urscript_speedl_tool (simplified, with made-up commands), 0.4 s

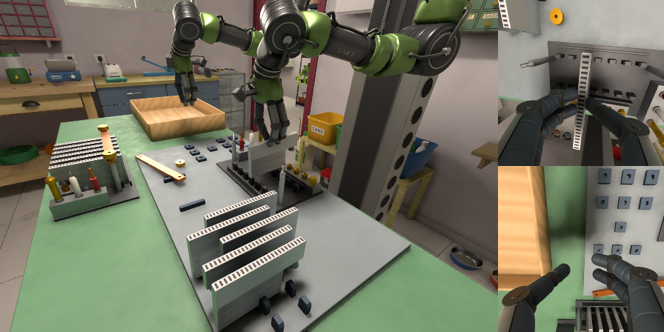R -213 179 803, 0 100 0, 63 0 -78, 28, tips 0 -23 145, 12 22 146, -12 23 147. L 57 205 523, 15 98 -11, -51 17 84, 7, tips 0 13 145, 12 -11 146, -12 -11 146. Base. Camera 348, 1 47 88, 100 -2 0

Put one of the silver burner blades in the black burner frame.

right: speedl(in_tool([0.000, 0.000, 0.000, 0.00, 0.00, 0.00]), a=5)
right: rq_move(198)
right: set_thumb([0.000, 0.000, 0.000])
right: set_index([0.000, 0.000, 0.000])
right: set_middle([0.000, 0.000, 0.000])
left: speedl(in_tool([0.001, 0.005, 0.023, 0.00, 0.00, 0.00]), a=5)
left: rq_move(255)
left: set_thumb([0.000, 0.000, 0.000])
left: set_index([0.000, 0.000, 0.000])
left: set_middle([0.000, 0.000, 0.000])
set_base([0.000, 0.000, 0.000])
